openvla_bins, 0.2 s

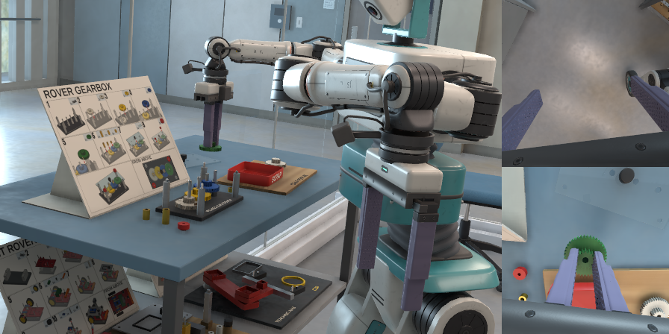R -110 -70 2017, -8 97 22, 50 -16 85, 21. L 182 150 973, -8 97 23, -26 -25 93, 128. Base. Camera 1351, 8 -97 -23

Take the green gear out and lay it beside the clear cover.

125 155 141 128 129 128 0 128 128 128 128 128 128 255 128 128 128
